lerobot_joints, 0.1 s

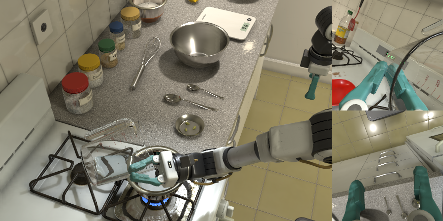R joints -32 1 -4 125 0 53 28, 339 -33 206, 0 0 -100, 0 100 0, 72. L joints 29 66 25 81 12 -75 162, 672 386 192, 78 59 22, 56 -80 21, 2. Torso joints 756. Camera 405 854 939, 26 -65 -72, -93 -36 -1
{"right_j1.pos": -31.6, "right_j2.pos": 1.2, "right_j3.pos": -4.0, "right_j4.pos": 125.4, "right_j5.pos": -0.1, "right_j6.pos": 53.4, "right_j7.pos": 27.8, "right_grip.pos": 100, "left_j1.pos": 29.0, "left_j2.pos": 66.2, "left_j3.pos": 24.8, "left_j4.pos": 81.1, "left_j5.pos": 12.4, "left_j6.pos": -75.0, "left_j7.pos": 162.3, "left_grip.pos": 3, "t1.pos": 756.0}

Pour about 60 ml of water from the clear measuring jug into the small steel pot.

{"right_j1.pos": -31.6, "right_j2.pos": 1.1, "right_j3.pos": -4.0, "right_j4.pos": 125.5, "right_j5.pos": -0.1, "right_j6.pos": 53.4, "right_j7.pos": 27.8, "right_grip.pos": 100, "left_j1.pos": 29.7, "left_j2.pos": 65.0, "left_j3.pos": 25.7, "left_j4.pos": 82.0, "left_j5.pos": 13.9, "left_j6.pos": -72.5, "left_j7.pos": 161.6, "left_grip.pos": 0, "t1.pos": 756.1}
